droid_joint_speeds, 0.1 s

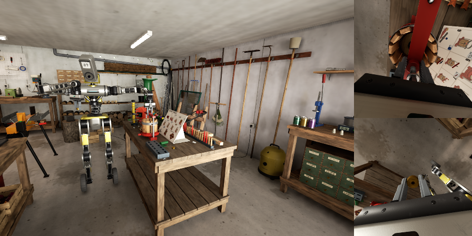R joints 94 34 -80 97 95 -101 109, 451 -127 1099, 0 0 -100, -71 -71 0, 29. L joints 105 70 -114 72 -82 83 1, 453 514 1007, 0 0 -100, -1 100 0, 32. Torso joints 473. Base. Camera 2093 -7 1346, -87 45 -21, 45 89 3

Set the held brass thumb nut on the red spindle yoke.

[0.00, -0.01, 0.00, -0.01, 0.00, 0.00, 0.00, 1.00, -0.06, -0.04, -0.01, -0.06, 0.02, -0.05, -0.03, 0.53, -0.001, 0.000, 0.000, 0.00]
